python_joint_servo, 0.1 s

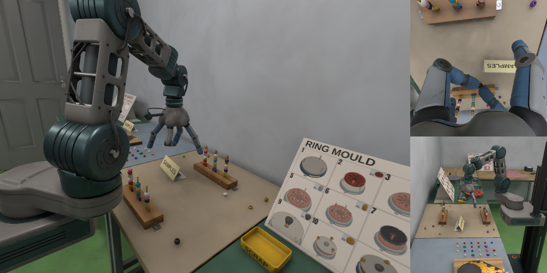R joints 55 -84 8 112 1 57 -11, 460 29 163, 3 1 -100, 77 63 3, 6, tips 0 -12 127, 97 0 155, 0 13 128, -99 0 156. Torso joints 572. Base. Camera 80 -560 442, 64 71 -31, 76 -65 7
arm.servo_j([0.964, -1.466, 0.142, 1.960, 0.010, 1.003, -0.193])
arm.gripper.move(0.006)
arm.move_thumb(0.000, -0.012, 0.127)
arm.move_index(0.097, 0.000, 0.155)
arm.move_middle(0.000, 0.013, 0.128)
arm.move_ring(-0.099, 0.000, 0.156)
torso.move(0.572)
base.move(0.000, 0.000, 0.000)

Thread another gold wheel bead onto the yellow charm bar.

arm.servo_j([1.058, -1.544, 0.015, 2.129, 0.000, 0.972, -0.225])
arm.gripper.move(0.000)
arm.move_thumb(0.000, -0.010, 0.126)
arm.move_index(0.097, 0.000, 0.156)
arm.move_middle(0.000, 0.008, 0.124)
arm.move_ring(-0.098, 0.000, 0.156)
